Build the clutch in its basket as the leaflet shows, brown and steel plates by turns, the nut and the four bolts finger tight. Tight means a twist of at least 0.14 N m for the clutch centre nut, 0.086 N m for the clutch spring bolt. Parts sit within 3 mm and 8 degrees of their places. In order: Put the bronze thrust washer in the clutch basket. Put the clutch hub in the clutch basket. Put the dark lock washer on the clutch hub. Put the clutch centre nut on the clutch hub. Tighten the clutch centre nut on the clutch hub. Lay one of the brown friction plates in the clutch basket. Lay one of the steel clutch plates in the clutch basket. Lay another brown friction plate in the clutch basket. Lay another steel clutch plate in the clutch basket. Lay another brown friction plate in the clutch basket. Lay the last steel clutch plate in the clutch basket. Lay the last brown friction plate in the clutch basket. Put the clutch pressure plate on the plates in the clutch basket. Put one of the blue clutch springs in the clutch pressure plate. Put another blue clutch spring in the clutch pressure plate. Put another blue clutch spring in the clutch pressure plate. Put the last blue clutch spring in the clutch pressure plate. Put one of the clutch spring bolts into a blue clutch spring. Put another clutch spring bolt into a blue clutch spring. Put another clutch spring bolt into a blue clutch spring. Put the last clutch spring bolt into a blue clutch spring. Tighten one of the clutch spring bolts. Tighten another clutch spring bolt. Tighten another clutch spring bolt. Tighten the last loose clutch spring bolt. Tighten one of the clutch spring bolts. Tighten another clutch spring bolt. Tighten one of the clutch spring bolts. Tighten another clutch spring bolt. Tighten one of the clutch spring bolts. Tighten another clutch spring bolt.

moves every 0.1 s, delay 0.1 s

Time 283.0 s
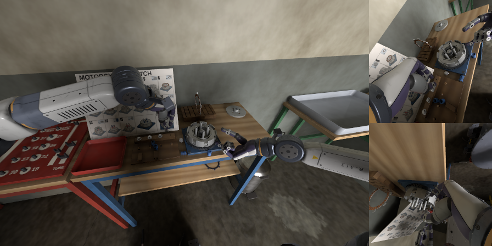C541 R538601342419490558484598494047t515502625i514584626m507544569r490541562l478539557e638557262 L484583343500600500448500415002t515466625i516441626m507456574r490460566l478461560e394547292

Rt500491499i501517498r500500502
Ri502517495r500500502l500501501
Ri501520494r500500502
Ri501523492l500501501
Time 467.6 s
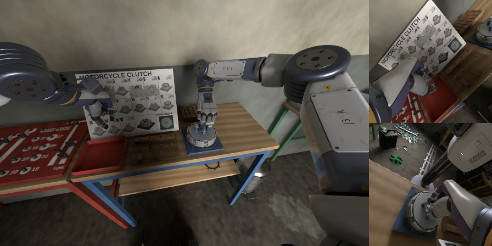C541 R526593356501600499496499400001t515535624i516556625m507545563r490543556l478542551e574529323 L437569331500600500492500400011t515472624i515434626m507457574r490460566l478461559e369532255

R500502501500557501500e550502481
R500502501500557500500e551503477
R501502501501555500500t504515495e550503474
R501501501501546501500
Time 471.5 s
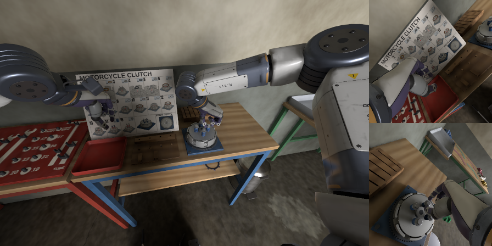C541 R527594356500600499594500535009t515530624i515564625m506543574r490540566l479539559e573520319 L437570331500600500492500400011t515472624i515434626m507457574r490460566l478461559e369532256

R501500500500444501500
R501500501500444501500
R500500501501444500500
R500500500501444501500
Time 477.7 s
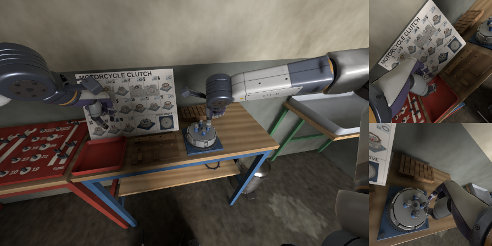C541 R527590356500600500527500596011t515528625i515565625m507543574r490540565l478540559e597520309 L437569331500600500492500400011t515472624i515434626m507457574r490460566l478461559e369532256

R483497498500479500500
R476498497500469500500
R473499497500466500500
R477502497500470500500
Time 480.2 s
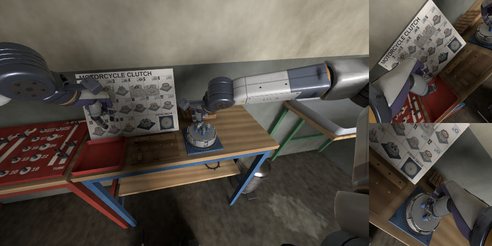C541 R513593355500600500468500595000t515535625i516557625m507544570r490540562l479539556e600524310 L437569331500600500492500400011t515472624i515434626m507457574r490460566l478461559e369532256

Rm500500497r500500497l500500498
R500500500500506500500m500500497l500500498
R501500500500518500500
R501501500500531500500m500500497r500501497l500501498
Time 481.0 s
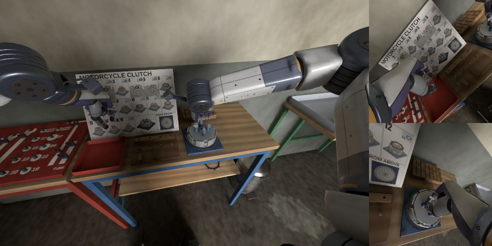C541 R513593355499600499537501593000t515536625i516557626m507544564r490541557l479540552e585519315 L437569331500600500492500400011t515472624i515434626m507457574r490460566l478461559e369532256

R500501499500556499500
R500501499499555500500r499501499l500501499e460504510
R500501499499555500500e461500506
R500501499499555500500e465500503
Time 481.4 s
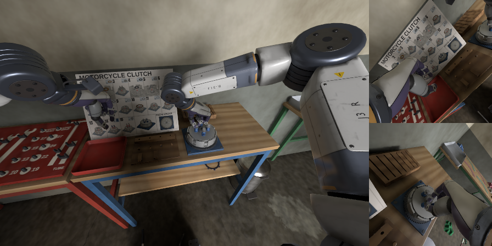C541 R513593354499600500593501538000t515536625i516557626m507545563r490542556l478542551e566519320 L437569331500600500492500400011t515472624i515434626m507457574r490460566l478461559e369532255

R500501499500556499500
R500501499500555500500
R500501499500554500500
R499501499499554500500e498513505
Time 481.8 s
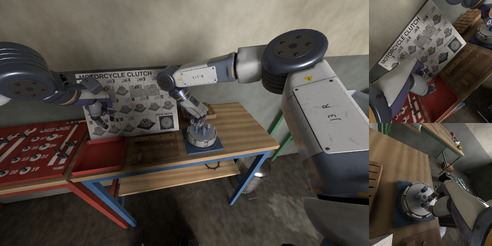C541 R513593354500600500587500450000t516535625i516557625m507545563r490542556l478542551e554524323 L437569331500600500492500400011t515472624i515434626m507457574r490460566l478461559e369532255

R499501500500555500500
R499501500500555501500
R500501500500555501500
R500501500500555501500
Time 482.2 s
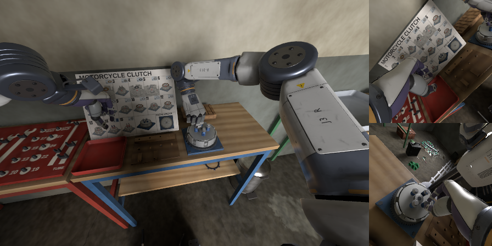C541 R513593354500600500535500406000t516535625i516557625m507545563r490542556l478542551e557527324 L437569331500600500492500400011t515472624i515434626m507457574r490460566l478461559e369532255

R499501500500556500500
R499501500500555500500
R500501500500555501500
R500501500501556501500
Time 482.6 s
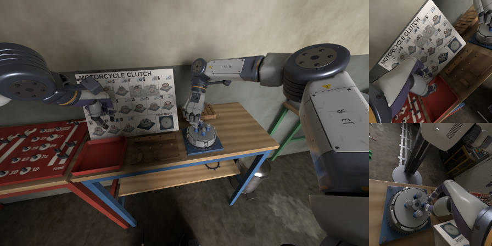C541 R513593355501600499457500410001t516535625i516557625m507545563r490542556l478542551e571528323 L437569331500600500492500400011t515472624i515434626m507457574r490460566l478461559e369532255

R500501500501556500500e551495479
R500501500500551500500e545498479
R500501500500541501500e535501483
R500501500501527501500
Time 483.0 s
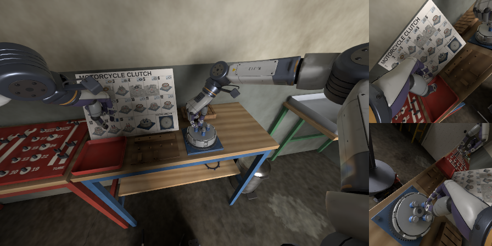C541 R513593355501600499406500465001t515535625i516557625m507545563r490542556l478542551e590525315 L437569331500600500492500400011t515472624i515434626m507457574r490460566l478461559e369532256

R500501500501513501500
hold
hold
hold
Rt501509497i501493497
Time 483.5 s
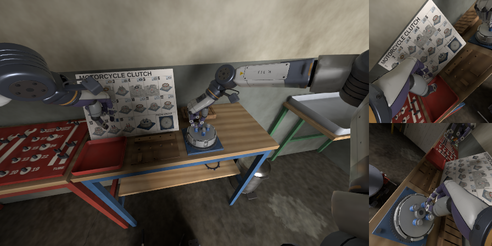C541 R513593355499600500402499482001t515535625i516557625m507545563r490542556l478542551e596525312 L437569331500600500492500400011t515472624i515434626m507457574r490460566l478461559e369532256

Rt500501500i500499500
Rt500498500i500502500
Rt500496500i499504500
Rt500494500i499506500m500500502r500499502l500499501
Rt500495499i499507500m500499505r500499504l501498503
Ri500503500m500499504l501498506
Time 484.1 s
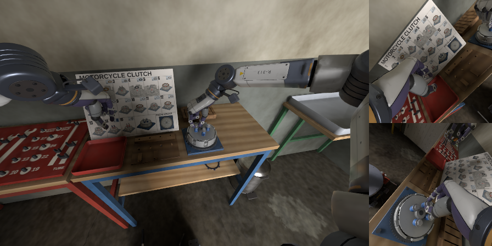C541 R513593355499600500402499482006t515531625i515561625m507545563r490542556l478542551e596525312 L437569331500600500492500400011t515472624i515434626m507457574r490460566l478461559e369532256

Rt501500500m499499507r500499506l501499504
R500499500m499500504
Rm499501504r500499505l500500502
R500500500500494500500t500501500m500500502r500500502
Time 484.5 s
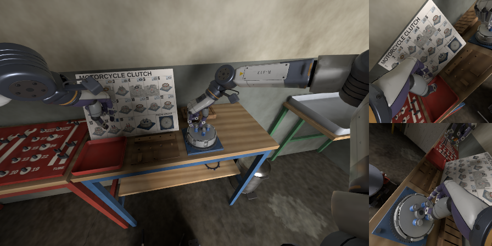C541 R513593355499600500402499482010t515529625i516564625m506543571r490540563l478540556e596525312 L437569331500600500492500400011t515472624i515434626m507457574r490460566l478461559e369532255

R500500500500483500500m500500502r500500502
R499500500500469499500m500500502l500500502
R499500500500455499500m500500502r500500501
R499501500500447500500
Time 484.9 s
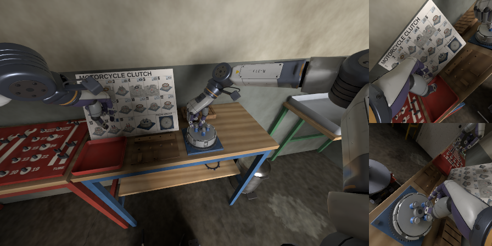C541 R513593355500600500409500459009t515529625i516564625m506543572r490540565l478540558e592528315 L437569331500600500492500400011t515472624i515434626m507457574r490460566l478461559e369532256

R499501500499444500500l501499501
R500500499500443500500
R500500499500443499500
R500500499500444499500e456500508
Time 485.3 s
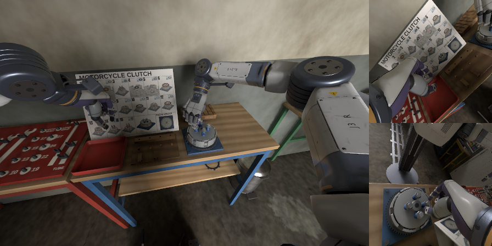C541 R513593354499600500465500406009t515529625i516564625m506543574r490540566l479539560e575534324 L437569331500600500492500400011t515472624i515434626m507457574r490460566l478461559e369532255

R500500499500443499500
R500500500500443499500e467486499
R500500500501443499500e472475494
R501499500501444499500e481472491
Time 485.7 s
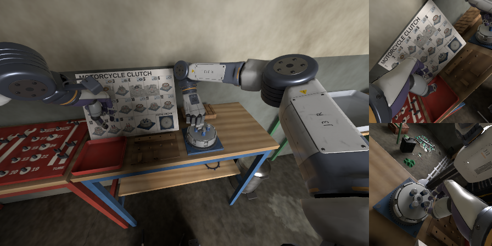C541 R513593354499600499545500411009t515529625i516564625m506543574r490540566l479539560e559532326 L437569331500600500492500400011t515472624i515434626m507457574r490460566l478461559e369532255

R501499499501443499500
R501499500500443499500
R501500501500444500500
R501500501500444500500e518484492
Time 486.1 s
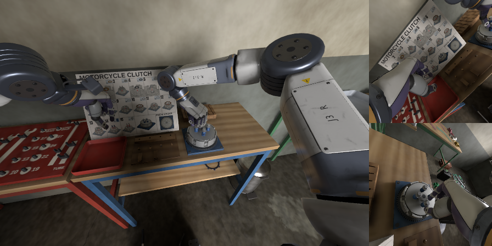C541 R513593354500600499598500482009t515529625i516564625m506543574r490540566l479539560e558522322 L437569331500600500492500400011t515472624i515434626m507457574r490460566l478461559e369532256

R501500500501444500500
R501500500501443500500
R500500500500443500500
R501500500500444500500
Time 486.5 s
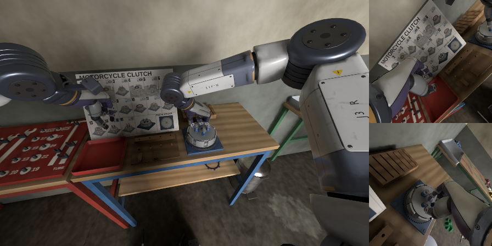C541 R513593355500600500580500560009t515529625i516564625m506543574r490540566l479539560e570517319 L437569331500600500492500400011t515472624i515434626m507457574r490460566l478461559e369532256

R500500501500445500500
R500500501500444501500
R500500500500443501500
R501500500500445501500
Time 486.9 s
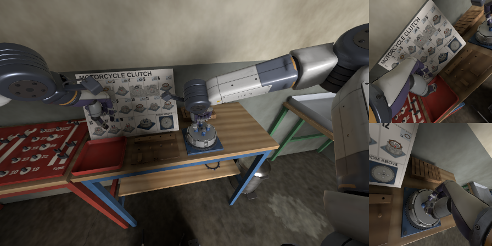C541 R513593355500600499522501598009t515529625i516564625m506543574r490540566l479539560e586519315 L437569331500600500492500400011t515472624i515434626m507457574r490460566l478461559e369532255

R501500501500450501500
R500500502500453501500e530515486
R500500501500459501500
R500499502500468501500
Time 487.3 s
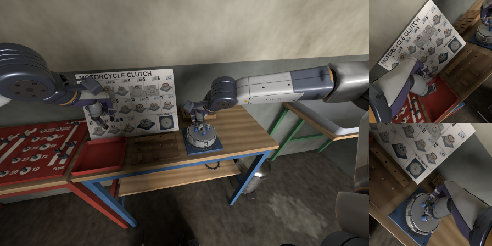C541 R513593355501600500442500581009t515529625i516564625m506543574r490540566l479539560e605528307 L437569331500600500492500400011t515472624i515434626m507457574r490460566l478461559e369532255

R500500502500482501500
hold
hold
hold
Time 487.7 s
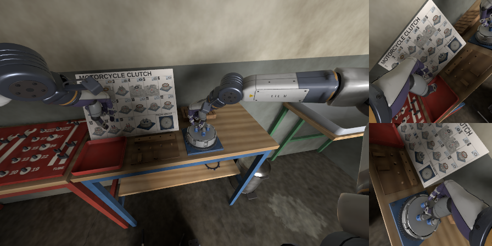C541 R513593355500600501425500566009t515529625i516564625m506543574r490540566l479539560e606530307 L437569331500600500492500400011t515472624i515434626m507457574r490460566l478461559e369532255

Rt500506500i500495500
hold
Rt500506500i500495500
Rt500501500i501495500
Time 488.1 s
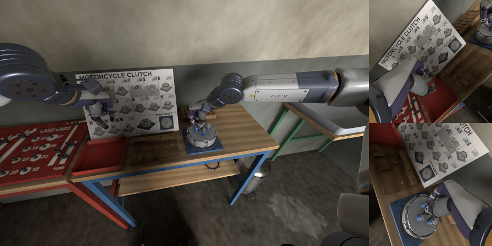C541 R513593355500600500425500566003t515533625i516560626m506543574r490540566l479539560e606530307 L437569331500600500492500400011t515472624i515434626m507457574r490460566l478461559e369532255

Ri501495500
Rt500500499i501494500
Rt500507498i500496498
Rt501514496i501492496m500500498r500501498l500501498
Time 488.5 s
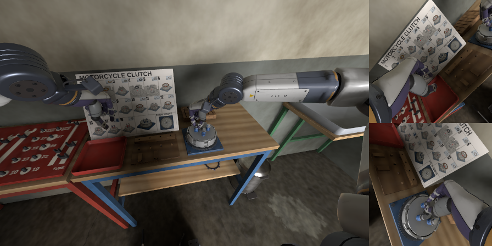C541 R513593355500600500425500567003t515532625i516557626m506543574r490540566l479539560e606530307 L437569331500600500492500400011t515472624i515434626m507457574r490460566l478461559e369532255

Rt501519494i502487494m500500497r500500497l501500497
hold
R500500500t501516495m500500497r500500497l501500497
Rm500500497r500500497
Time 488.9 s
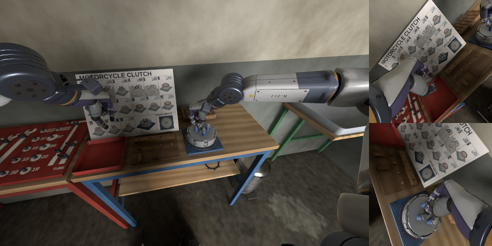C541 R513593355500600500425500567000t515535624i516557625m506544571r490540563l479539557e606530307 L437569331500600500492500400011t515472624i515434626m507457574r490460566l478461559e369532256

Rm500500497l500500498
Rt502515495m500500497r500500497l500500498
hold
Ri503486495m500500497r500501497l500501498
R500500500499502500500
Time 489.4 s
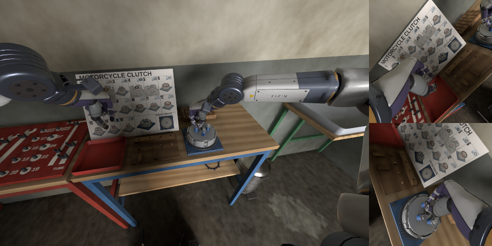C541 R513593355500600500425500567000t515535625i516557625m506544567r490540559l479540554e606530307 L437569331500600500492500400011t515472624i515434626m507457574r490460566l478461559e369532256

R500501500499512500500
R500501499499525500500i501486495m500500497r500501498l500501498
R500501499499537499500e489499509
R500501500500545499500e480506517
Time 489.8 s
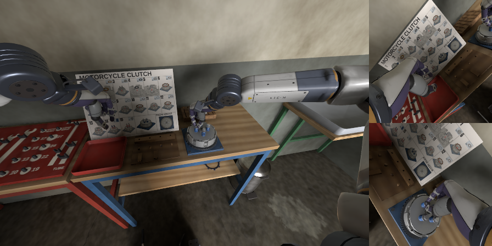C541 R513593355500600499450501587000t514536624i516558626m506544564r490541557l478541551e604528309 L437569331500600500492500400011t515472624i515434626m507457574r490460566l478461559e369532256

R501502500500551499500m500501499r499502499
R501502500500554499500
R501501499500557499500
R500502499500557499500e446484517
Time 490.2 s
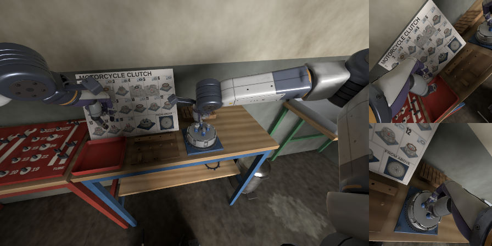C541 R513593355499600499514501599000t515536624i516557625m506545563r490543556l478541551e593527315 L437569331500600500492500400011t515472624i515434626m507457574r490460566l478461559e369532256

R500502499499556499500
R501501499499557499500e449491511
R500502499499557499500e451491507
R500502499499557499500e455492504
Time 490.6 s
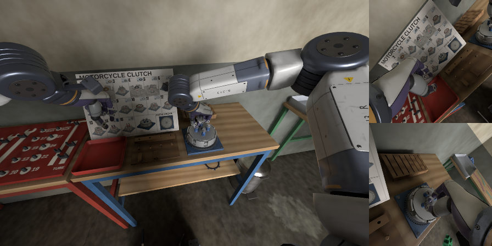C541 R513593354499600500582501557001t515535625i516557625m506545563r490543556l478541551e573523320 L437569331500600500492500400011t515472624i515434626m507457574r490460566l478461559e369532256

R500502499499557499500e460493501
R500502499499557499500
R499501499499556500500e480510505
R500501500499557500500
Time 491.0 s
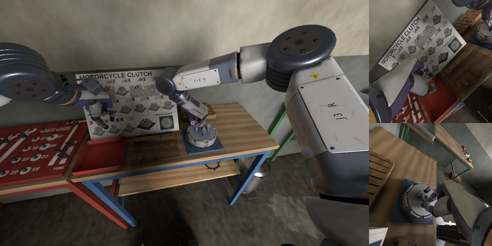C541 R513593354500600500595500470001t515535625i516557625m506545563r490543556l478541551e555522322 L437569331500600500492500400011t515472624i515434626m507457574r490460566l478461559e369532256

R500502500499557500500
R500501500500556500500
R499501500500557500500
R500502500500556501500
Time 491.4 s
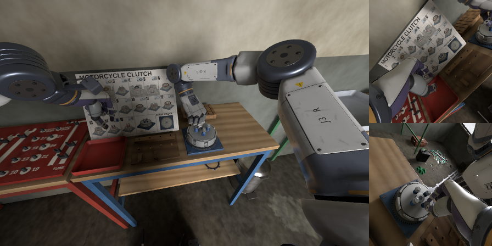C541 R513593354501600500551499414001t515535625i516557625m506545563r490543556l478541551e555526324 L437569331500600500492500400011t515472624i515434626m507457574r490460566l478461559e369532255

R500501500500556501500
R500501500500557501500
R500501500500557500500
R500501501500557500500
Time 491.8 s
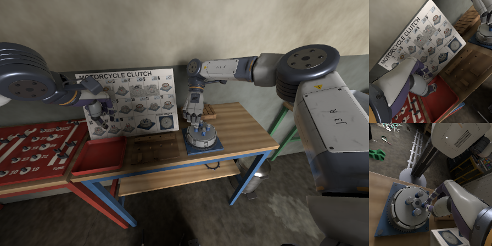C541 R513593354501600499463500407001t515535625i516556625m506545563r490543556l478541551e572528323 L437569331500600500492500400011t515472624i515434626m507457574r490460566l478461559e369532255

R500502501500557500500e552496482
R501502500501557501500
R501501500501550501500t504516495l500501500e546497478
R501501500501539501500
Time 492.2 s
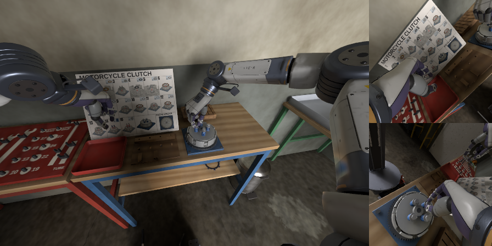C541 R513593355501600499411500454001t514535624i516557625m506545563r490543556l478541551e587526317 L437569331500600500492500400011t515472624i515434626m507457574r490460566l478461559e369532256

R500501500501524501500
R500501500501511500500
hold
hold
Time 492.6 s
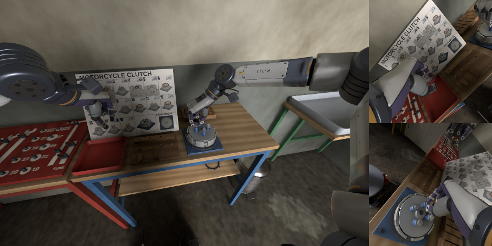C541 R513593355500600499402500482001t514535625i516557625m506545563r489543556l478542551e595523312 L437569331500600500492500400011t515472624i515434626m507457574r490460566l478461559e369532255

Rt504514495i502488495
Rt502506498i501494498
Rt500499500i500501500
Rt500497500i500503500
Rt500496500i499505500
Rt501495500i499506500m500500502r500499502l500499501
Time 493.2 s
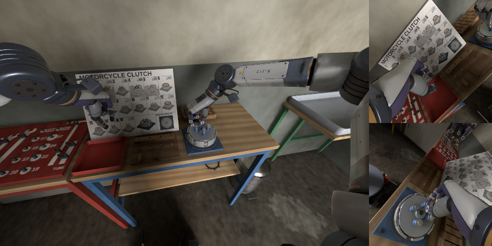C541 R513593355500600499402500482005t514532625i516559625m506545563r489543556l478542551e595524312 L437569331500600500492500400011t515472624i515434626m507457574r490460566l478461559e369532256

Ri499506500m500499507r500498506l501498505
Rt501499500i500503500m500499505r500499504l501497505
Rm500497505r501497505l501499504
Rt500501500i500499500m500498504r501498504
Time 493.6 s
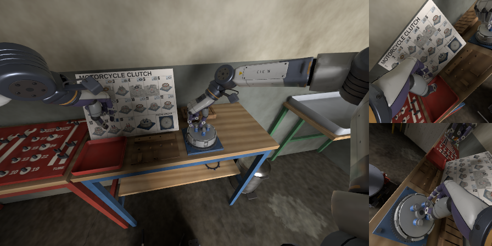C541 R513593355500600499402500482010t515529625i515565625m507544568r490541561l478540555e595524312 L437569331500600500492500400011t515472624i515434626m507457574r490460566l478461559e369532255

R500500500500499500500m500499504l500500502
R500500500500491500500r500500502
R500500500500479500500m500501502r500500502l500500502
R499501500500464500500r500501501
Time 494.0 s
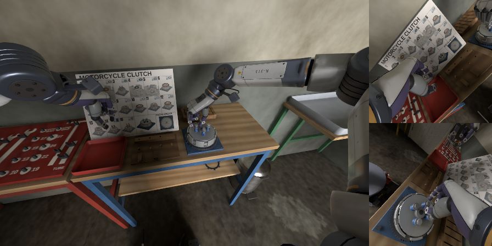C541 R513593355500600499404500473008t515530625i515564625m507542572r491539564l478540557e595524313 L437569331500600500492500400011t515472624i515434626m507457574r490460566l478461559e369532256

R499501500500452500500m500501502r500501501l501500502
R499500500500446501500
R499500499499443500500
R500500499499443500500
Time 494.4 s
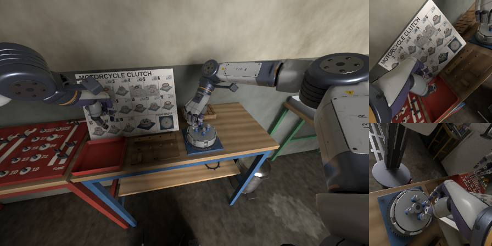C541 R513594354499600500452499412009t515530625i515564625m507543574r491540566l479540559e578532323 L437569331500600500492500400011t515472624i515434626m507457574r490460566l478461559e369532255

R500500499500444500500
R500500499500443500500
R500500499501442499500e463491502
R500500500501443499500e469482497
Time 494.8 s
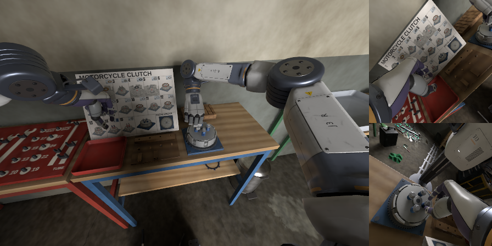C541 R513594354499600499521499402009t515530625i515564625m507543574r491540566l479540559e565534326 L437569331500600500492500400011t515472624i515434626m507457574r490460566l478461559e369532255

R500499500501443499500e475475493
R500499499500443499500e484476492
R501500500500443500500
R501500500500444500500e505481492
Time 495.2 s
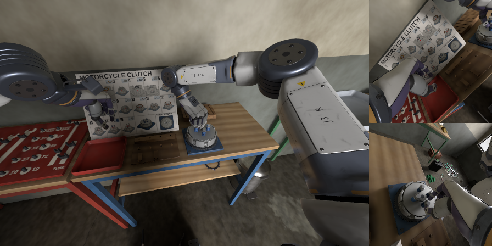C541 R513594354499600499586500450009t515530625i515564625m507543574r491540566l479540559e555526324 L437569331500600500492500400011t515472624i515434626m507457574r490460566l478461559e369532256

R501500501501444500500
R501499500501443500500
R501499500500443500500
R500500500500444500500
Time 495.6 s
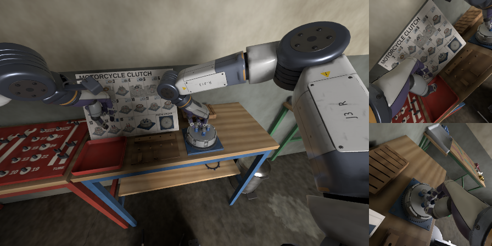C541 R514594354500600499592500538009t515530625i515564625m507543574r491540566l479540559e564518320 L437569331500600500492500400011t515472624i515434626m507457574r490460566l478461559e369532256

R500500501500444501500
R500500501500443501500
R501500500500443501500
R501500500500444501500
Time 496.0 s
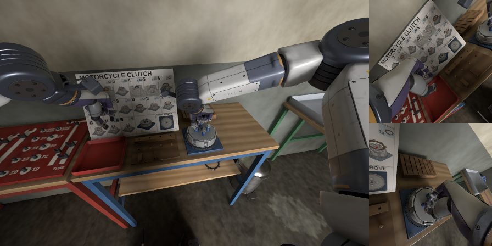C541 R513594355500600499544501590009t515530625i515564625m507543574r491540566l479540559e577517317 L437569331500600500492500400011t515472624i515434626m507457574r490460566l478461559e369532255

R500500501500444501500
R500500501500447501500e546517482
R500500501500451501500
R500500501500455501500
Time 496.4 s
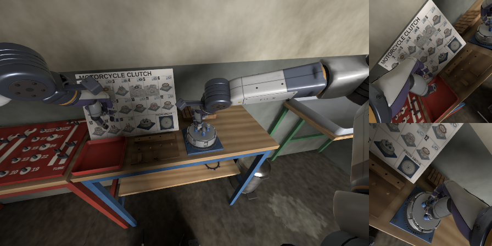C541 R513593354501600499459501591009t515530625i515564625m507543574r491540566l479540559e601525309 L437569331500600500492500400011t515472624i515434626m507457574r490460566l478461559e369532255

R500500502500462502500
R501500502500472502500e512510495
R501500501500486501500
hold
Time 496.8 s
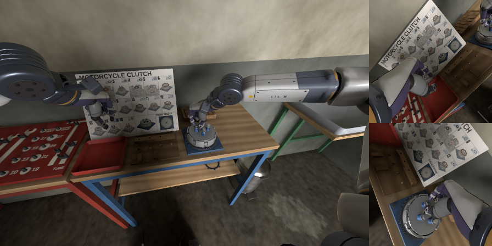C541 R513593355500600500425500566009t515530625i515564625m507543574r491540566l479540559e606529307 L437569331500600500492500400011t515472624i515434626m507457574r490460566l478461559e369532255

hold
R500500501499500501500
hold
hold
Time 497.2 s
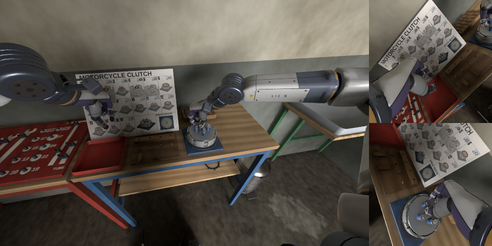C541 R513593355499600499425500566009t515530625i515564625m507543574r491540566l479540559e606530307 L437569331500600500492500400011t515472624i515434626m507457574r490460566l478461559e369532255

Rt500504500i500497500
Rt500506500i500495500
hold
Rt500505500i501495500
Rt500502499i500498499
